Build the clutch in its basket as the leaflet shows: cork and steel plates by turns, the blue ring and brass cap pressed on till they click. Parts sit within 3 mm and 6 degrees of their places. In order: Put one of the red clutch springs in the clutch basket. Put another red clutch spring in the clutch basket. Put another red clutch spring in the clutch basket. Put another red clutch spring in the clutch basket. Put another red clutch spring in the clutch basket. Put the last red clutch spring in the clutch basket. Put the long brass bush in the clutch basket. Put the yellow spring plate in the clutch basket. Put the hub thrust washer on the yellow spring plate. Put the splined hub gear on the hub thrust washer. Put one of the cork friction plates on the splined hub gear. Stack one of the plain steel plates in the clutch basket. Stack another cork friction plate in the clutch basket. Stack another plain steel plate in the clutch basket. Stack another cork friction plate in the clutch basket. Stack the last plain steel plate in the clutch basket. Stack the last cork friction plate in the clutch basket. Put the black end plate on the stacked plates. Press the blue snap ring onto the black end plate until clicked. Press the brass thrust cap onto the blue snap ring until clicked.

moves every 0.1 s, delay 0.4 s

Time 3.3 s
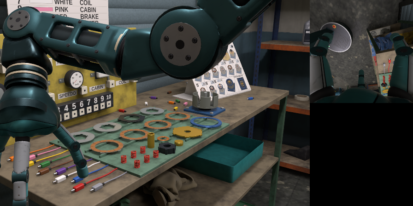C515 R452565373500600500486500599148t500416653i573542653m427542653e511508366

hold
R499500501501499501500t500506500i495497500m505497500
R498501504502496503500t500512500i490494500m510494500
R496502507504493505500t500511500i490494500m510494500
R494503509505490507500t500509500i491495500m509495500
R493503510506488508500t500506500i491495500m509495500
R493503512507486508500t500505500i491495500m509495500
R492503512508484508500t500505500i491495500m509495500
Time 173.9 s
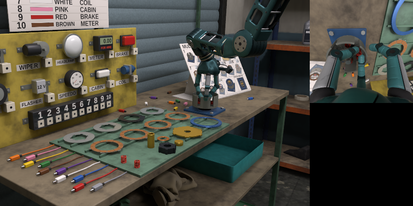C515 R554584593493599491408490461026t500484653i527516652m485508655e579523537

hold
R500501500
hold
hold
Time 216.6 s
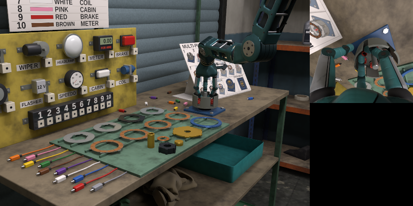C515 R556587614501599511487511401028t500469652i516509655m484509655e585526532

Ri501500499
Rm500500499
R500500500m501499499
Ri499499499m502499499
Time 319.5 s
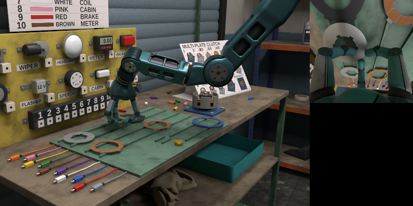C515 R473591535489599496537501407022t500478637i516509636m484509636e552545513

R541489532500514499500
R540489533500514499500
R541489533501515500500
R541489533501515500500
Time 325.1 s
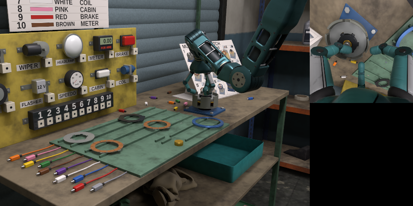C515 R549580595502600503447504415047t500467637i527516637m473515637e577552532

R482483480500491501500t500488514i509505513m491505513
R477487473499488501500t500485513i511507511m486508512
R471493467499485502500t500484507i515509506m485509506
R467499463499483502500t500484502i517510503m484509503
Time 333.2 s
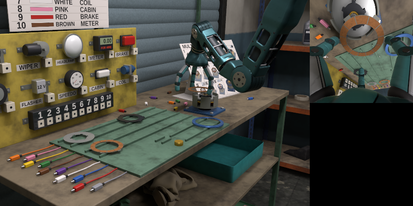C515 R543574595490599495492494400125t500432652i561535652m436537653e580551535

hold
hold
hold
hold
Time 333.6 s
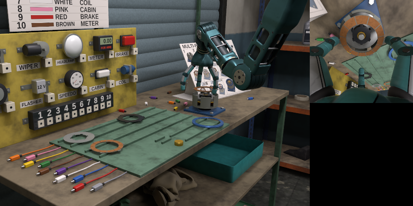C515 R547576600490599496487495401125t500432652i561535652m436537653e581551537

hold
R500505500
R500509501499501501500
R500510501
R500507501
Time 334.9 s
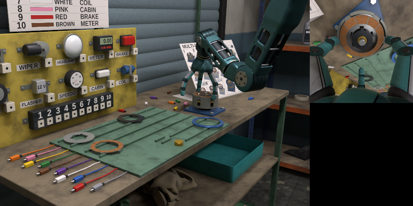C515 R547582601490599495487494401125t500432652i561535652m436537653e582552535

hold
hold
Rt500499501i502501501
Rt500501501i501500501
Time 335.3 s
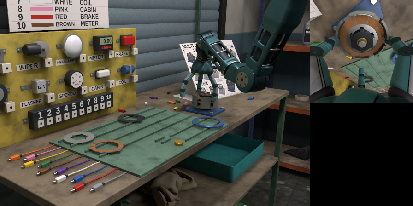C515 R547583601490599496487494401125t500432652i561535652m436537653e582552534

Rt500502502
Rt500502502i500500501
Rt500501501i501500501
Rt500497500i501501501
Rt500493499i503502500
Rt500491498i505503499
Rt500493499
Rt500495499
Rt500498500
hold
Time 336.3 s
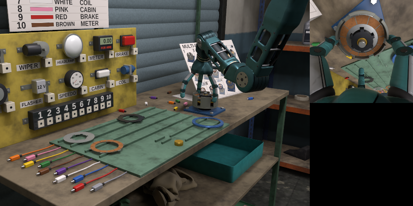C515 R547583600490599496487494401132t500427653i566538654m436537653e582552534

R500499500t500506500i498499500m502499500
R500494500t500512500i494496500m507496500
R500489500t500513500i491495500m510494500
R500486500t500509500i491495499m510494500
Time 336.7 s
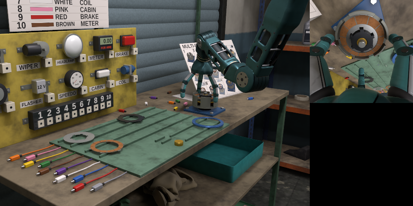C515 R547583600490599496487494401139t500420652i569540653m436537653e582552534

R499486499t500505500i491495499m510494500
R495486495500498499500t500504500i491495500m510494500
R489489489500495499500t500505500i489494500m510494500
R481492481501492499500t500507500i489494500m510494499
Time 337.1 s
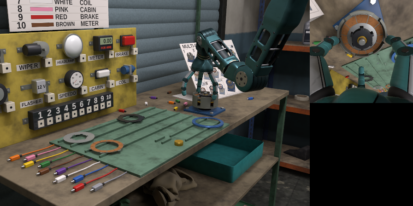C515 R547580600490599496487494401115t500434653i560535653m446531652e582552536

R473494474501489499500t500508500i490494500m510494495
R466497468502486499500t500509500i490494499m510494490
R462500464502484499500t500508500i490494494m511494486
R461502462502484500500t500509500i490494490m509495489
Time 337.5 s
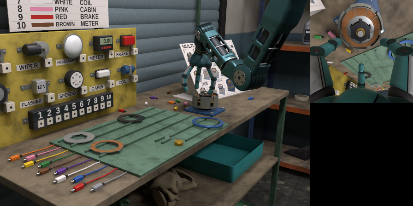C515 R543575596491599496493495400093t500440653i548528652m458524652e579551535

R461503462501484500500t500512494i489494486m504498494
R461505463501483500500t500512490i491495490m503498498
R460506463502483500500t500511486i496498494
R461507463502484500500t500510490i501501500m501500500
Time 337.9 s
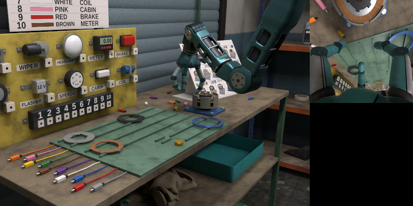C515 R528574582493600497514498401064t500451653i535520647m472516638e575552529

R460507462502484500500t500504499i498499498m504498498
R460507462502484501500t500497503i498499499m501500500
R461507462502484501500t500500498i498499499
R461508462502485501500t500503496
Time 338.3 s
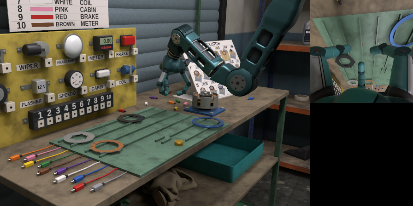C515 R512577567495600499537501407046t500467639i527516637m474515637e571552522

R461508463502485501500t500502498
R461508463502485501500t500501500i496498499m503498499
R461508462502485502500t500500499i500500501m499500500
R461508462502485502500i499499500m501500500
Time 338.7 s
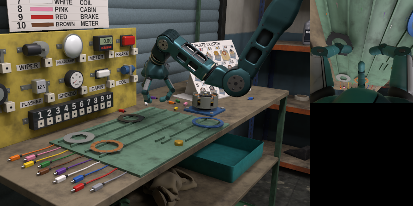C515 R495580551495600501557504418043t500468638i526515636m475514636e565551517

R461508462502486502500t500502499i501501500m498501500
R461508463502486502500
R461508463502486502500i501501500
R461508463502486502500
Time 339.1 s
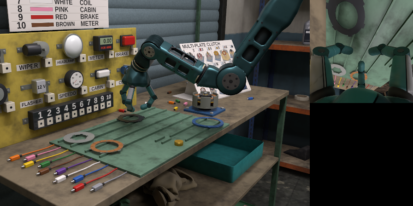C515 R479583536493600503573507432041t500469637i524514636m476514636e558548512

R461508463501487502500
R465509467501488502500
R470508472501490502500
R479508480501493502500
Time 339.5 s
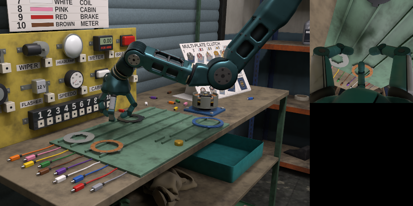C515 R463587520491599505585510448042t500471636i525515636m475515636e548542507

R487506488500496501500
R494506495
R498503499
R500502500500500501500
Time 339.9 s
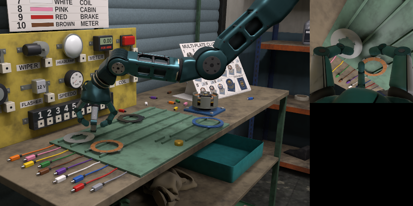C515 R450590508489599505591512462042t500471636i525515636m475515636e539533502

hold
hold
hold
hold
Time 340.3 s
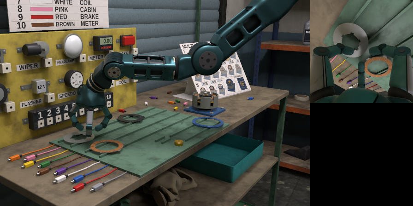C515 R448592507488599505592513463042t500471636i525515636m475515636e537532502

R501507501
R501514501500501500500
R500515500
R499512499
R500509500
R500506500
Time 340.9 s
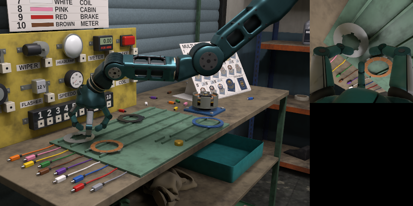C515 R449594507488599505592513463042t500471636i525515636m475515636e537532502

hold
hold
hold
Rt500506500i496497500m504497500
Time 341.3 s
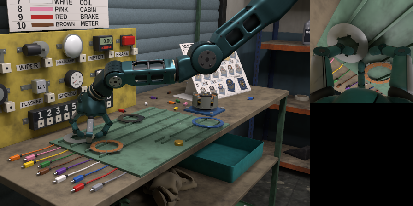C515 R449599507488599505592513462042t500471636i525515636m475515636e536531501

Rt500511500i491495500m509495500
Rt500511500i490494500m510494500
Rt500509500i490494500m510494500
Rt500498499i499499499m501500499
Rt500500496i497498496m502499496
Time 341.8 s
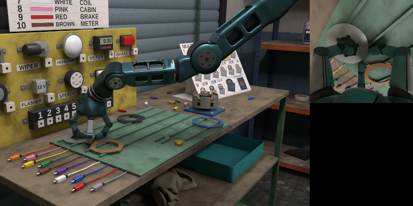C515 R448599507488599505592513462040t500472636i525514636m475514636e536530501

Ri499499496m500500497
Ri499499498m500500499
Rt500501499i500499500m499500501
Rm499500501
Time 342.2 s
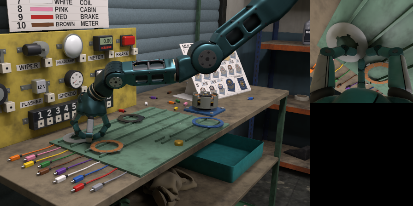C515 R448598507488599505592513462024t500478639i518510638m483510637e536530501

Ri500499500m499500501
R500499500i500499500m499499500
R500497500i500499500m499499500
R500494500t500504498i499497500m503498499
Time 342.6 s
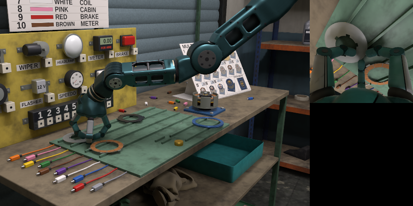C515 R448599507488599505592513462025t500477636i517510635m483510635e536530501

R500492500i499497500
R504491503i499497500
R509490507500502500500t500504499i499497500
R517491514500504500500i499497500
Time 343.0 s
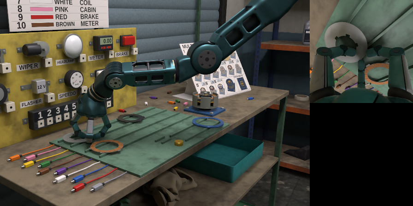C515 R449599507488599505592513462025t500477636i517510635m483510635e536531501

R525491521500506500500t500504498i499497500m502498499
R533491527500507500500i500497500m502498499
R539490531500508500500i500497499m502498498
R542490534500509499500i500497499m502498498
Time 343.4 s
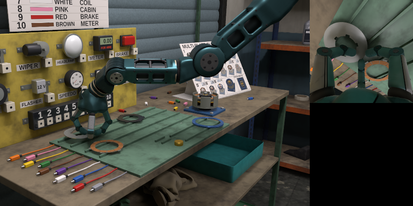C515 R451595509488599505591513460024t500477637i517510635m484509635e541535503

R543491535500510499500i500497499m502498498
R543491535500511499500i500497500m501497499
R543491535501511499500i500497500m501497499
R543490536501511499500i500497500m501497499
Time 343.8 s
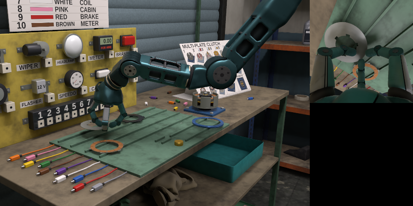C515 R465591520488599506586513451024t500478637i517510636m484509635e554546507

R543491536500511499500i500497500m501497499
R543491536500512499500i500497500m501497499
R543491535501512499500i500497500m501497499
R543491535501512500500i500497500m501497498
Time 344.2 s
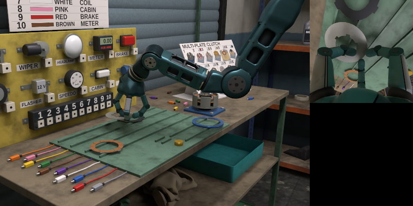C515 R483587534489599508578513439024t500478637i517510636m484509635e566552511

R543491535500513500500i500497500m501497498
R543491535500513499500i500497500m501497499
R542491535500513499500i500497500m501497499
R542492535501513499500i500497500m501497499
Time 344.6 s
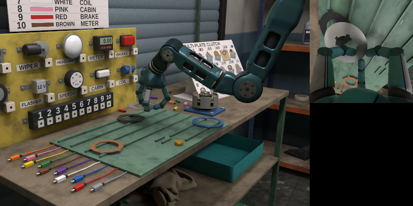C515 R501583549491599509567513427024t500478637i517510636m484509635e577556513

R543492535501514499500i500497500m501497499
R543494535500514499500i500497500m501497499
R543494535500514500500i500497500m501497499
R542495535501514500500i500497500m501497499
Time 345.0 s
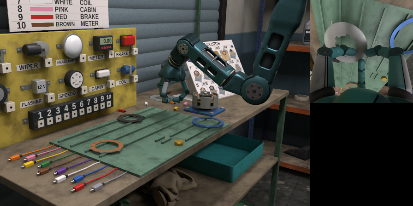C515 R519579563493599510552513416024t500478637i517510636m484509635e583557515

R542497535501514499500i500497499m501497498
R540499533501513499500i500497499m501497498
R536501530500512499500i500497500m501497499
R528504523500509500500i500497500m501497499
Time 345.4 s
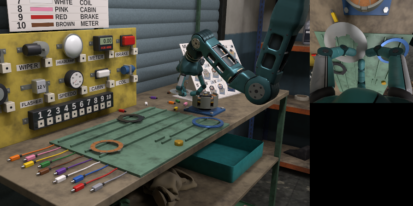C515 R537577577495599511535512407024t500478637i517510636m484509635e587558518

R519505516501506500500t500504497i500497500m501497499
R510506508501503499500i500497500m501497499
R504504503i500497500m501497499
Ri500497500m501497499
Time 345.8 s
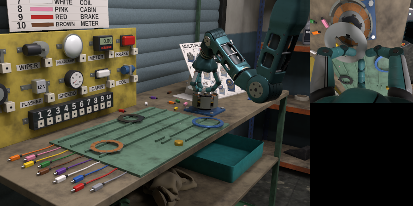C515 R553577590497599512517512402024t500478637i517510636m484509635e589557521

R500501499i500497499m501497498
Ri500497499m501497498
Ri500497500m501497499
Ri500497500m501497499
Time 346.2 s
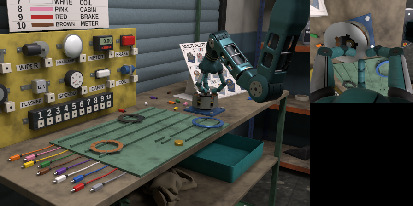C515 R557579594498599512513513402024t500478637i517510636m484509635e590557521

Ri500497500m501497499
Ri500497500m501497499
Ri500497500m501497499
Ri500497500m501497499
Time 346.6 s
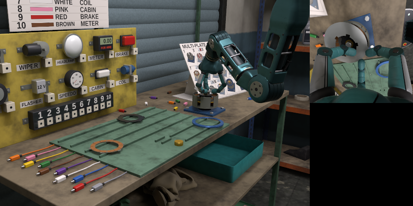C515 R557579593498599513513513402024t500478637i517510636m484509635e590557521

R500500500499500499500i500497499m501497498
R499502499497498497500i500497499m501497498
R499504498496497497500i500497499m501497498
R500506499i500497500m501497499
